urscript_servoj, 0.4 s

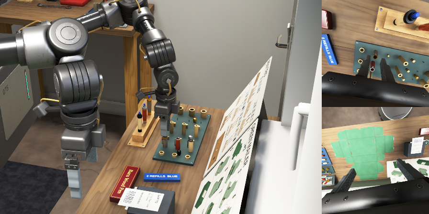R joints -20 146 30 92 -84 51 121, 458 -425 383, 0 0 -100, 0 100 0, 110. L joints 111 28 -120 102 -66 14 154, 535 234 79, 0 0 -100, 13 99 0, 27. Torso joints 672. Base. Camera 726 -1231 1022, -12 86 -50, 99 14 1
servoj([-0.3559, 2.5557, 0.5237, 1.6026, -1.4619, 0.8902, 2.1064]) # right
rq_move(0) # right
servoj([1.9309, 0.4915, -2.0999, 1.7723, -1.1587, 0.2410, 2.6830]) # left
rq_move(192) # left
set_torso([0.672])
set_base([0.000, 0.000, 0.0000])

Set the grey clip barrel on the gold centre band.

servoj([-0.3552, 2.5551, 0.5237, 1.6034, -1.4620, 0.8899, 2.1068]) # right
servoj([1.8601, 0.4891, -2.1081, 1.7566, -1.1303, 0.1798, 2.6914]) # left
